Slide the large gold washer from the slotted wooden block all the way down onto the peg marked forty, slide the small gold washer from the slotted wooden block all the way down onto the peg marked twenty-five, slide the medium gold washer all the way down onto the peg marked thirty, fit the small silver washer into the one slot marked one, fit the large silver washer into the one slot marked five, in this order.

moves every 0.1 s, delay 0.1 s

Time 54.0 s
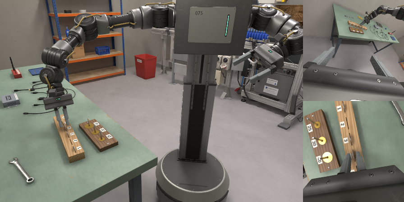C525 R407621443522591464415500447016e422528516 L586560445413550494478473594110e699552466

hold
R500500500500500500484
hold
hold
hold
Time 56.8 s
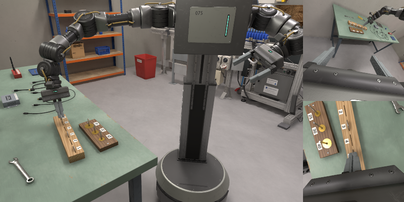C525 R400617455522591464415500447001e419524525 L586560445413550494478473594110e699552466

R500502500
R500502500
R500503500
R500504500
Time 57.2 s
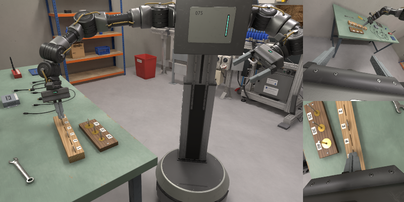C525 R400618455522591464415500447001e419525525 L586560445413550494478473594110e699552466

R500505500
R500506501
R500506500
R500505500
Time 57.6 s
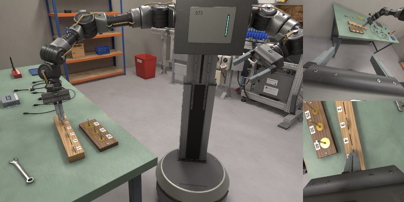C525 R400621455522591464415500447001e419526524 L586560445413550494478473594110e699552466

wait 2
R501500500
hold
R500500500500500500515
hold
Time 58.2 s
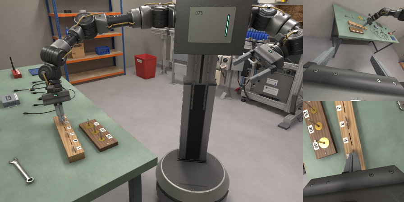C525 R400622455522591464415500447001e419527524 L586560445413550494478473594110e699552466

hold
hold
R500498500
R500491500
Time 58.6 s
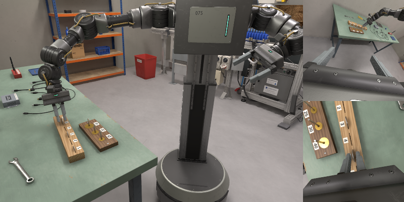C525 R400621455522591464415500447016e419527524 L586560445413550494478473594110e699552466

R501482501
R505473504
R510468508500500500540
R517467513500500500540
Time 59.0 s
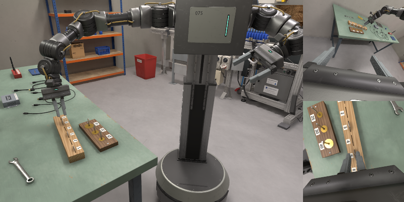C525 R401612456522591464415500447016e418522530 L586560445413550494478473594110e699552466

R522468517500500500540
R522470518500500500540
R520474517500500499533
R517480513
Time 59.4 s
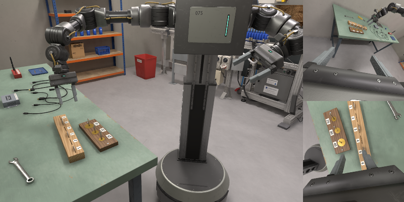C525 R410599463522591464415499448066e416518544 L586560445413550494479473594110e699552466

R513485509
R507491505
hold
hold
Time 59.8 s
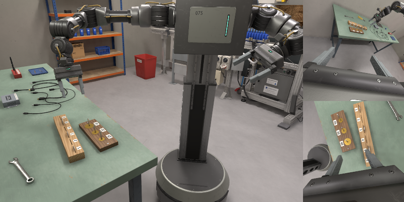C525 R413595466522591464415500448070e416517548 L586560445413550494478473594110e699552466

hold
hold
hold
hold
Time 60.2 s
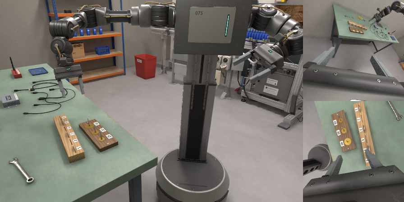C525 R413595466522591464415500448070e416517548 L586560445413550494478473594110e699552466

hold
hold
hold
hold
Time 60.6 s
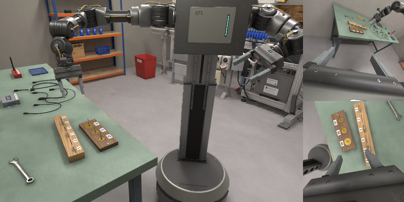C525 R413595466522591464415500448070e416517548 L586560445413550494478473594110e699552466

hold
hold
hold
hold
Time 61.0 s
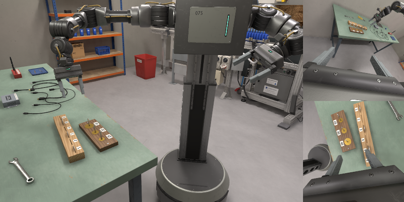C525 R413595466522591464415500448070e416517548 L586560445413550494478473594110e699552466

done
